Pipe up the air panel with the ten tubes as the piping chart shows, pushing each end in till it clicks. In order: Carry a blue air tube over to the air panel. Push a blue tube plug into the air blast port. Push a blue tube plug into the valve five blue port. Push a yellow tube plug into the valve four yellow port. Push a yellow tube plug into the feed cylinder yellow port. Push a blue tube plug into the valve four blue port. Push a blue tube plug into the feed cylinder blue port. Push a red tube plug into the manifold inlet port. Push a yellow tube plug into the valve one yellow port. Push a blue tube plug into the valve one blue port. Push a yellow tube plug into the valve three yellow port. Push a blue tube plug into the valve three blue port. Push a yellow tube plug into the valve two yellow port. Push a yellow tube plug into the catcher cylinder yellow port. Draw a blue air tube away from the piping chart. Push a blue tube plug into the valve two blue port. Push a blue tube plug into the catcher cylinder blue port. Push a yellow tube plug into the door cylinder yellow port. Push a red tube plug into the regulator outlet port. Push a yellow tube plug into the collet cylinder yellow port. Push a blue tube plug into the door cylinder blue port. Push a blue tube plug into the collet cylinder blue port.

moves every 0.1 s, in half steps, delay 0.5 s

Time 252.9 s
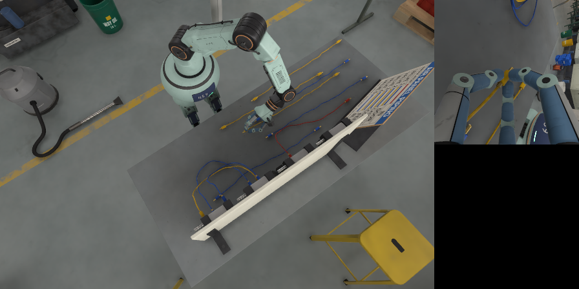C568 R512796384432558455428459556010t500487645i510506645m488509646e513686431

R416500462500502500500
R415500464m503497499
R416494466500496500500
R422486470499488503500t500503499i499500500m503496499
R439476477497478503500t500504498i498499499m504496497
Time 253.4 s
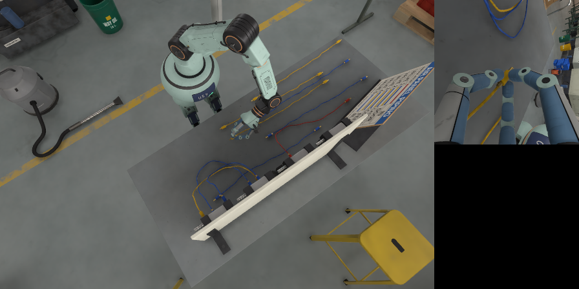C568 R493794374433557453427459554010t500487645i510506645m488509646e505681425

R461470484495470504500t500505498i497499499m506496497
R475468490495468504500t500504498i499499499m504496497
R488468491497468503500t500501499i502501501m501496499
R502470493497468503500
R513472495497468503500
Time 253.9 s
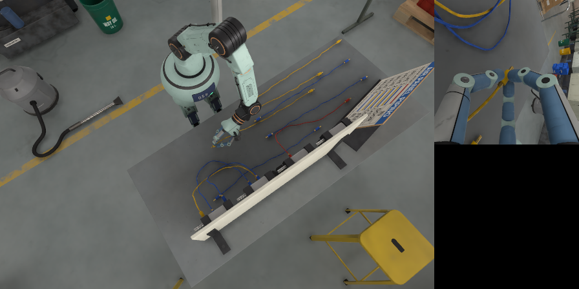C568 R472792365435556449425458551009t500488645i509505644m489510647e493676417

R527476499497468503500t500503499
R540478501496468501500
R556482502496468501500
R568486501498468501500
R575490501500468500500
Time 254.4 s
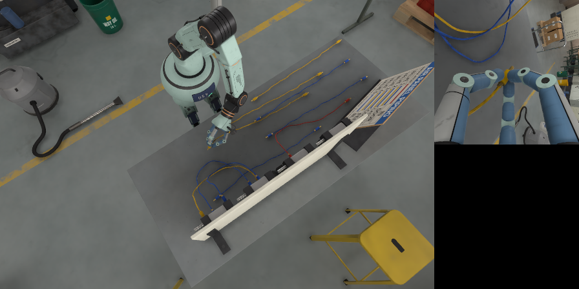C568 R468783361451552430414457528009t500487645i509505644m490510646e485667420

R575492503500468500500i499499499m503497498
R572496504502468499500t500505498i498499499m504496498
R569498503502468499500t500506497i497498498m505496497
R564500501502468499500t500507497i496498498m506495497
R561502500504468499500t500505497i498499499m504495497
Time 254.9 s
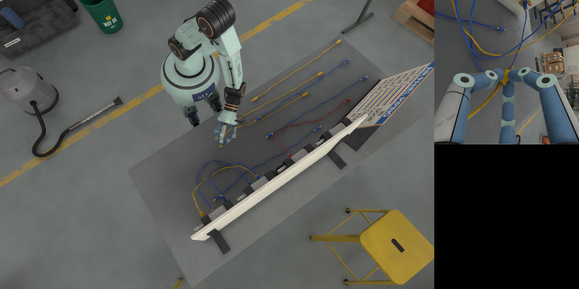C568 R483778361474550417410456502009t500488645i510505644m489510646e484663426

R561506498504468499500t500505497i498499499m505494497
R561508498504466499500t500506497m506493496
R564510494504466499500t500507497i498498499m507493496
R565512492504468501500
R566518489504468501500
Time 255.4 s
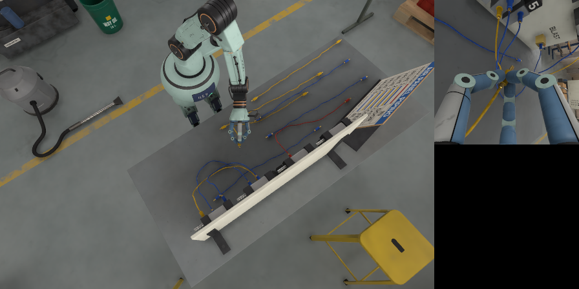C568 R502777362498551414414456476006t500490644i507504643m491512646e485662429

R569522486504466501500
R572524475504466501500
R571528467504468501500
R565530456504474501500
R556532448504480501500
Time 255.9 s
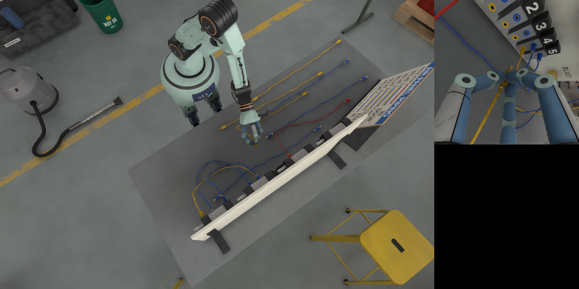C568 R520780360523554419425457450005t500490644i507503643m491512646e486663427

R542526449504490501500
R526518459503498501500
R513510476i499499500m506492496
Rt500505498i501499501m504493497
Rt500503498i503500501m503494498
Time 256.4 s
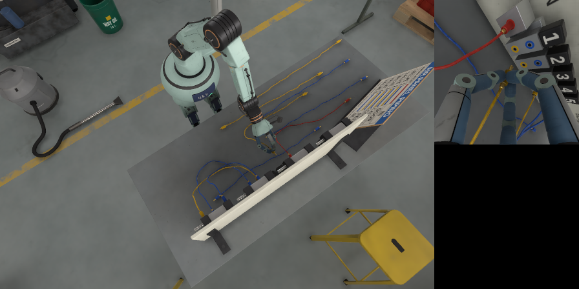C568 R539787352543557430442458430005t500490644i507503643m491512646e489670420

hold
Ri501501501
Rt500501500i501502501m500494499
hold
Ri500501500m501494499
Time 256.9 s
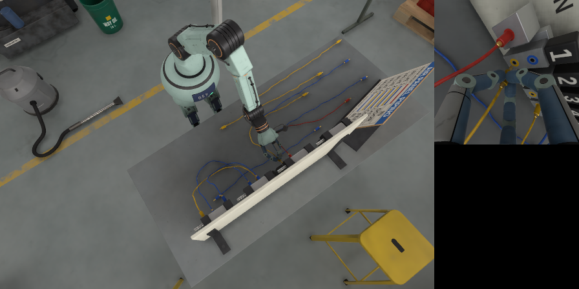C568 R544790345544558432444459428006t500490644i507503643m491512646e491676415

R504502499503508501500t500503498i499500499
R506506498503516501500t500504498i498499499m504496498
R508506497501518502500
R508506497501518502500
R504504499501512502500t500502499m505493496
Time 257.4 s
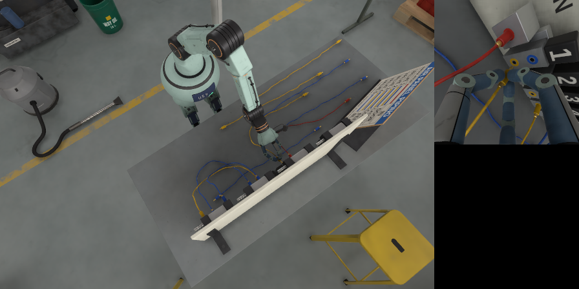C568 R544790345545558432444459428009t500488645i509505644m490510647e491676414

hold
hold
hold
hold
hold
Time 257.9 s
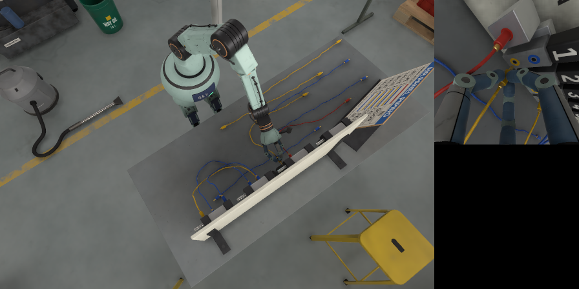C568 R546792344535560428435460436007t500489645i507504643m490511647e494678416

R505496496503494501500
R508490493503488503500
R506492492503492503500
R504498492
R504502492
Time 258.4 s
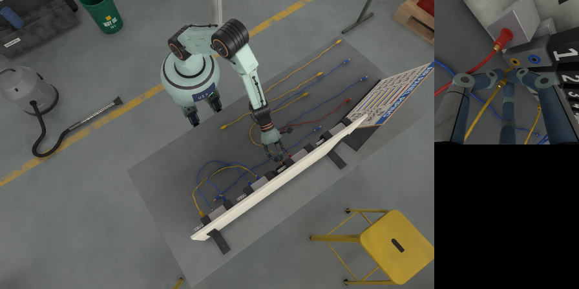C568 R546792344534560427435459436007t500487645i507504643m491510646e495678417

R502504495
R501504496
hold
R501502497
R503500497
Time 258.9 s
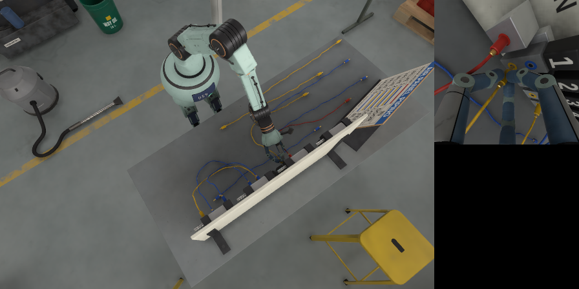C568 R547791342537562430439460432007t500487645i507504643m491510646e493677416

R502500495
R504500494t500504499i499500500m504493497
R504500494t500506498i498499499m506493496
R504500492i497498498m507492495
R506500492t500508497i496498498m509492495
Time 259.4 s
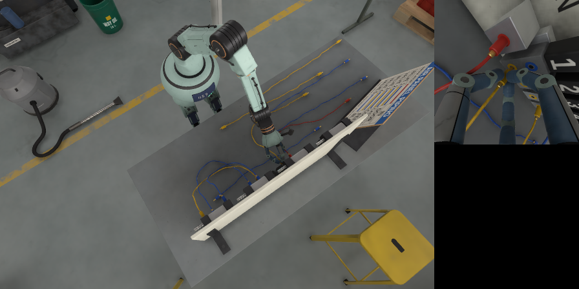C568 R547792342537562431439460432007t500487645i507504643m491509646e494678415

R506500492t500509496i496498497m510491494
Rt500510495i495497497m511491493
hold
hold
Rt500508497i498499499m509491495
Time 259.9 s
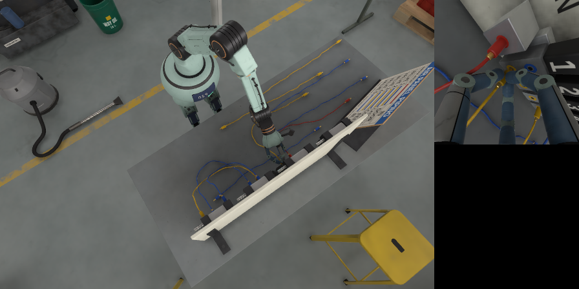C568 R548791341537562431439460432005t500487646i506503642m491508645e494678415

R501502497497500499500t500502499i504502502m502495498
R499504498489498493500t500495501i510506505m495500501
R498508501480496486500t500493501i512507505m492501501
R499510503475494483500t500493501m491501502
R499512504472494482500t500494500m492501501
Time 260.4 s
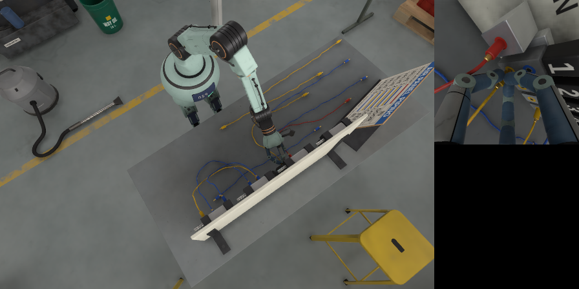C568 R548791340537562431439460432002t500488645i504502641m492508645e494678415

R498508505472494482500t500496500m497500500
R496508506472494482500i501501500m501500500
R497508503472494482500
R497510503472496482500
R497508503474496481500t500501500
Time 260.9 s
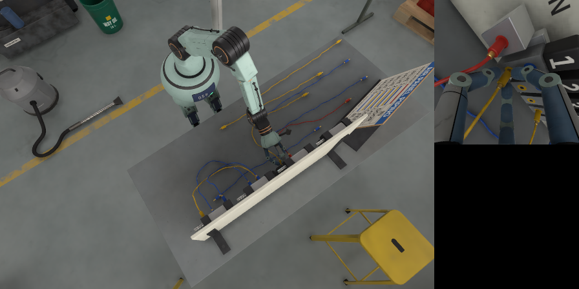C568 R548792340544547424437456436020t500481647i515508646m484509647e496682413

R498508505478496485500
R499504503486496490500t500502500
R498502501
R498500501497500499500
hold
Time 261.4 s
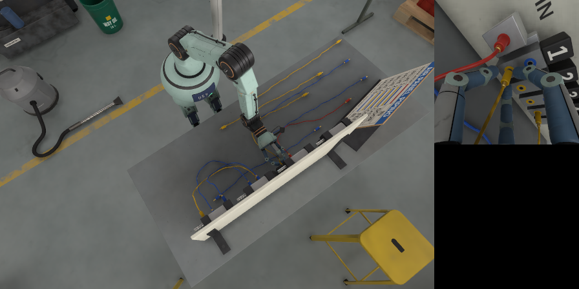C568 R547794341552520417432451445023t500478646i516509646m484509647e500695407

hold
R499500498t500505500i496498500m505497500
R499498498
R501498497t500505500i496498500m505497500
Rt500505500i496497500m505497500
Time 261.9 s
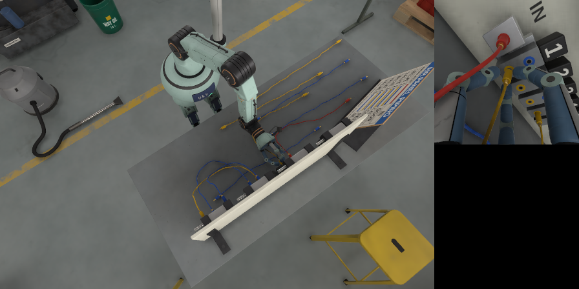C568 R547794341555510417430450448022t500480646i516510646m484509647e501703404

R499498498t500505500i496497500m501500499
R501496496t500503500i496497500m500500499
R504496492t500505498i494497497m509495496
R507500489t500514492i483490489m521488488
R508500487t500522486i475486480m530483478
R511500483t500525483i471484475m533481473
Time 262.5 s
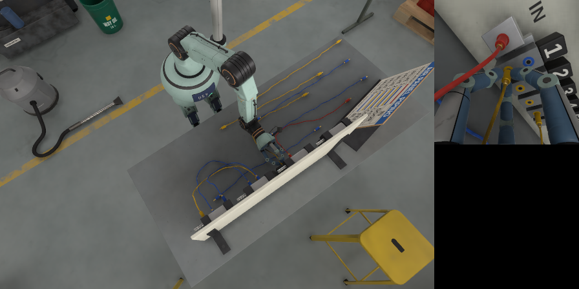C568 R547794341555510417430450448012t500486647i512507646m488507647e501703404

R511500483
R511500483i472485477
Rm531481474
hold
hold
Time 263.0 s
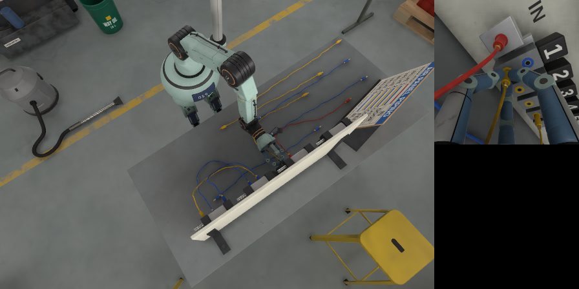C568 R547794340555510417430450448007t500489646i509505646m489506647e501703404

R503498497
R499498503t500518489i478488484m525485482
R499500503t500507497i492496496m509494496
Rt500499500i501500500m499501500
Rt500497500i502502500m498502500
Ri502501499m498502499
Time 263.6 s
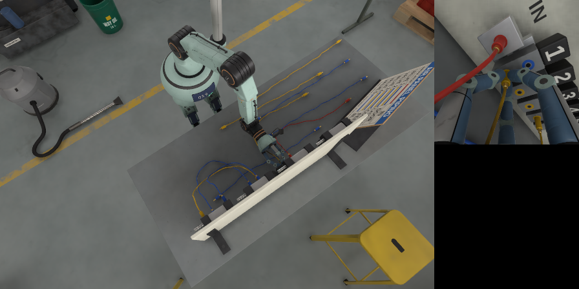C568 R548794338555510417430450448006t500490646i509505645m489506646e501703403

Rm499501499
hold
hold
R496498501t500494500i505503501m495503500
R483494512t500492500i507504501m494503500
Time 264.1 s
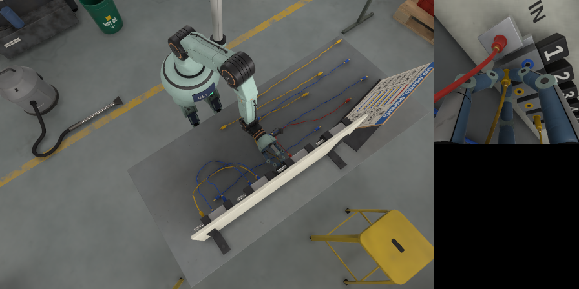C568 R548793339555510417430450448011t500487646i511506646m487507647e501703404

R467488526501502502500i507504501
R455480548503510501500
R449476565505518502500
R454474574508528504500t500499501
R461476575508534506500
R468480573508538506500
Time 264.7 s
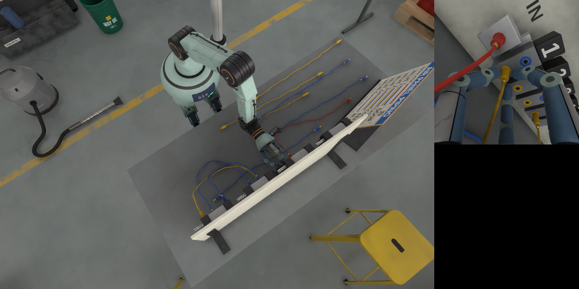C568 R545793341555510417430450448024t500480646i516509646m482511646e501702404

R473482569510538505500
R479482567512538504500
R483484565511540502500
R487486564511540502500
R488486563511538502500
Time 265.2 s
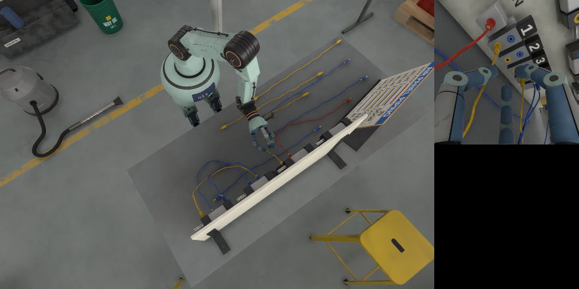C568 R533787359535518408422451461029t500477647i519511646m480511646e505691415

R493486564511538500500
R497488563512540498500
R501492563512540498500
R507492563512538498500
R516494562512538498500
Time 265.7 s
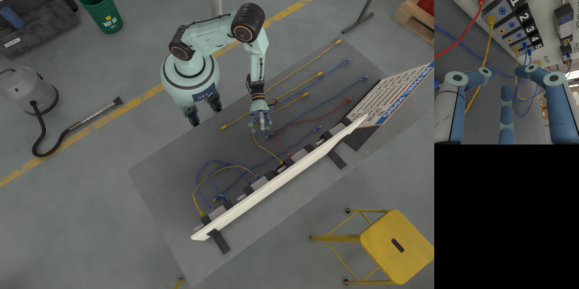C568 R527783376502528404414452484029t500477647i519511646m480511646e511681436

R524498557511538496500
R538506548513538495500
R551512535513538493500
R560520513511538494500
R564528490508538493500
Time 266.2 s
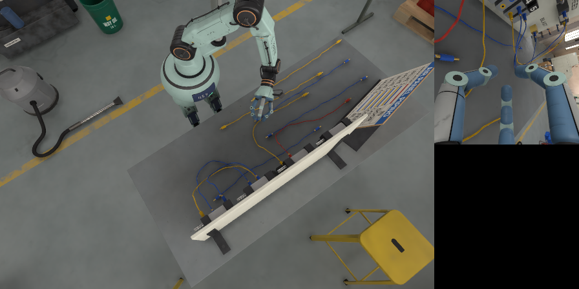C568 R526780394471538412412454509029t500477647i519511646m480511646e513676450

R561536470508536493500
R557540459509536490500
R550544449507534491500
R542546445506530492500
R526544453504520494500
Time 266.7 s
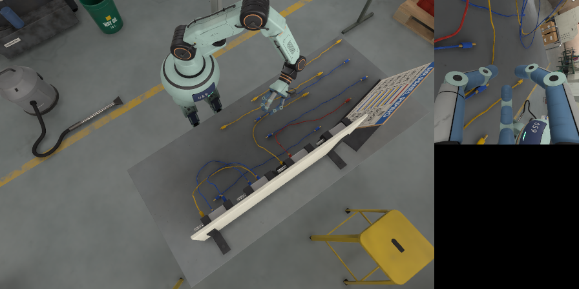C568 R538784403446549432417456534029t500477647i519511646m480511646e518683453

R511536466501510496500
R502520482
hold
hold
hold
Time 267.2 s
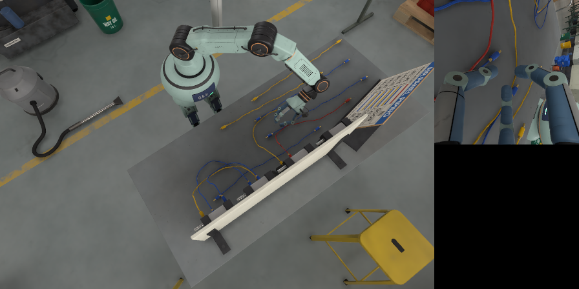C568 R551795391432558455428459556029t500477647i519511646m480511646e527706441

R489502493t500511500i491495501m509494501
R477506483t500504499i497498499m503498499
R466512476t500504500i497498500m503498500
R462518475t500502499i499499499m502499499
R465526478t500506498i494497498m506497498
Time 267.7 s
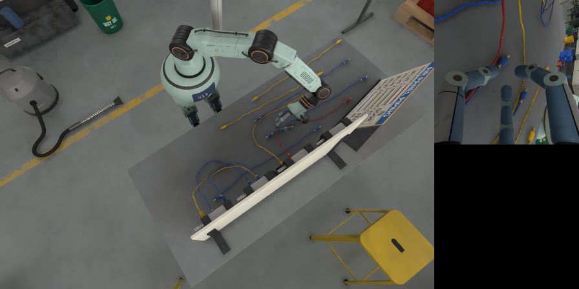C568 R552799388431558457429459558029t500477647i519511646m480511646e528713438

R475530483t500505500i497498500m503498500
R486530490i497499501m503498501
R495524498t500499501i501501501m499500501
R498512501t500503499i495497498m505497498
R499504503t500507497i490494495m509494495
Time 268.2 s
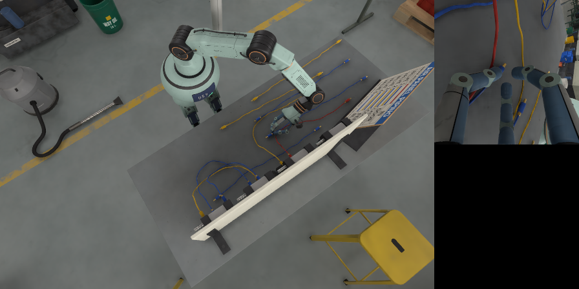C568 R544802383431558457429460558017t500484646i514508646m485508646e526710434

R492502513t500508496i489494494m510493494
R484502527i493496496
R480502534m508492495
R482498532t500506497
R493482524t500502498i502501500m503495497
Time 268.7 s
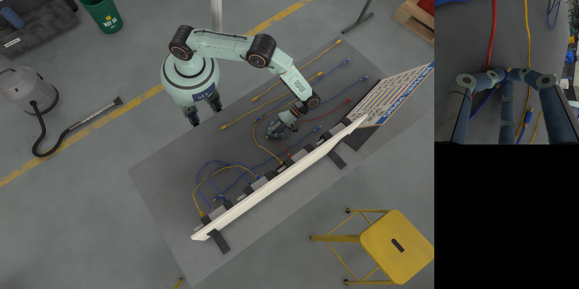C568 R542807381431558456429460558007t500489646i510506645m490507646e525713432

R510468516t500493501i509505503m494499500
R530470519t500487502i514509504m488505502
R543478525t500488502i513508503m488506502
R541490526
R531498521
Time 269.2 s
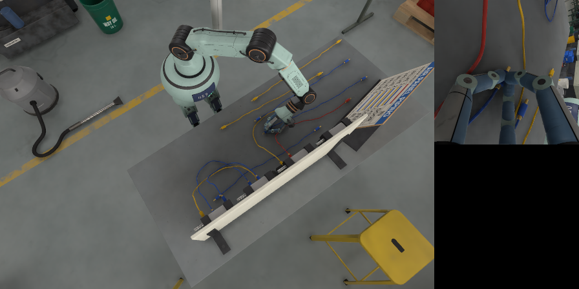C568 R538807388431558456429460558000t500491645i504502643m493507645e525708435

R516500509t500499500
R505500502
hold
hold
R489504493
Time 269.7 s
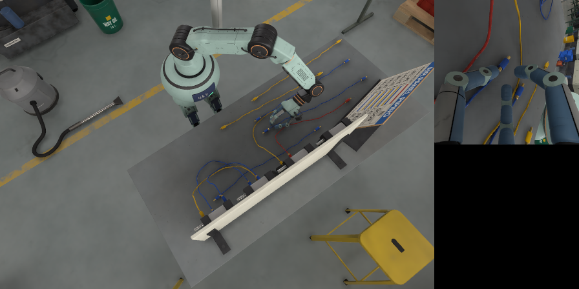C568 R547801394431558457429460558028t500478647i519511646m481511646e527708439

R478506485
R469510477502498499500
R464516475502494499500
R467524478
R475528483
R486528490
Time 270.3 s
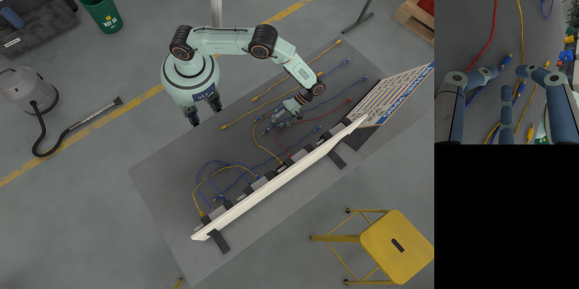C568 R547802394431558457429460558030t500477647i520512646m480511646e527709440

R494524496t500506500i495497500m504498500
R496520501t500509501i490494500m508494501
R496518501i490494500m507493501
R497516499t500496502i497498499m498496500
R496516499t500501500i493496497m504491497
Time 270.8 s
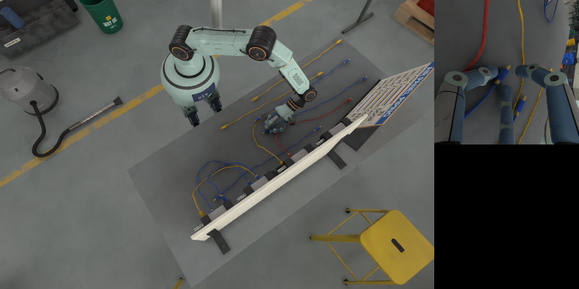C568 R539807389433559455428459556030t500477647i520512646m480511646e525707436

Rt500504499i490494494m509488494
R496512501t500505499
R496510501
R496508501
hold
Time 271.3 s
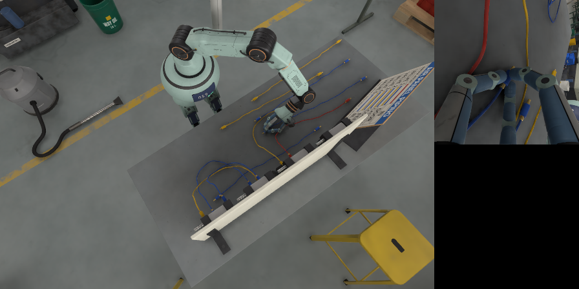C568 R539809388433559455427460556009t500491644i511506646m490513647e525709435

R496506501
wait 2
R496502499
R496498499
R498490501
R501480502
R503466503t500504498i498499499m506491496
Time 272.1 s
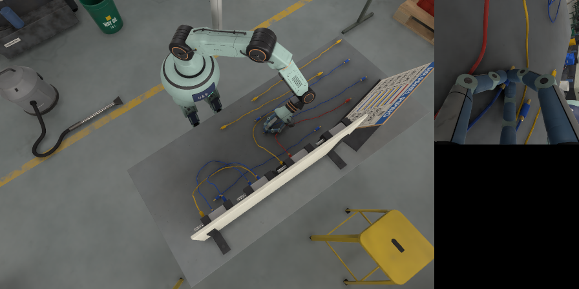C568 R538809388433559455427460556007t500492644i509505645m490513646e525709435

R505456502
R506454504t500504498
R506456504
R503472503
hold
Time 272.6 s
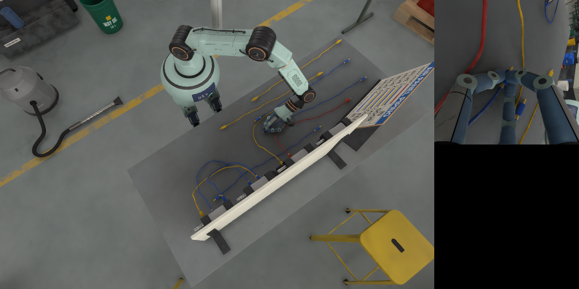C568 R538806388433559455427459556005t500490645i506503643m490511646e525706435

hold
R497492497499492503500
R492482494497482503500
R487474494497476503500
R485470493496472506500
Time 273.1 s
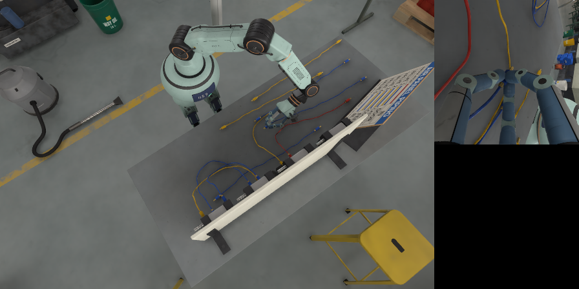C568 R539796389433559455427459556005t500489646i506503643m490511646e522699437

R487470492496468506500
R488472489497468503500
R489472487497468503500
R490474484497470503500
R492478484498468501500
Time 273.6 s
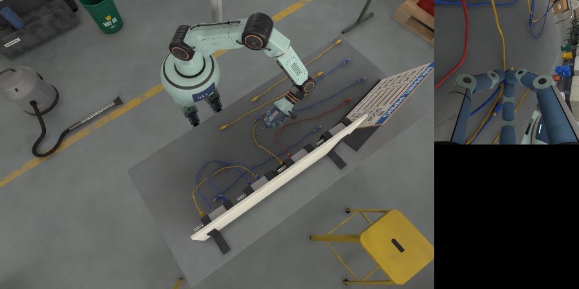C568 R537792388438556445421459546005t500489646i506503643m490511646e521694439

R493480481498468501500
R493482481498468501500
R495486480500468500500
R496488478502468499500
R498488477502470499500
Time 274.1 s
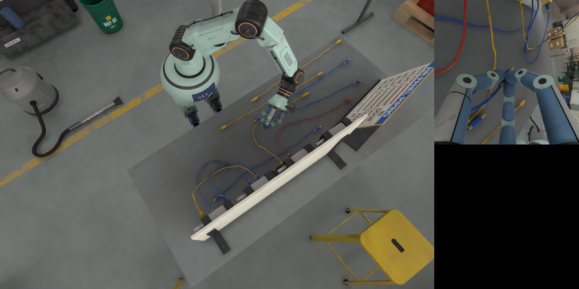C568 R535784384456552427413457523005t500489646i506503643m490511646e515682442

R500490477500470500500
R500492475500468500500
R500492475502468499500
R500492475502468499500
R500496475503468501500
